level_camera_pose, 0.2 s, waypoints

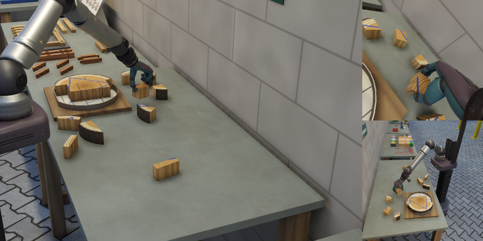R -162 805 1987, 0 100 0, 75 1 66, 49, tips 15 13 124, 24 77 125, 7 78 125, -10 41 57, -21 40 52. Base. Camera 892, 0 44 90, 100 -1 0
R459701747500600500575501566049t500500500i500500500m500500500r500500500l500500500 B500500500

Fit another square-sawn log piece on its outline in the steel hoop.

R453696745499600499554502584034t502526495i499486498m500487497r500500499l500501499
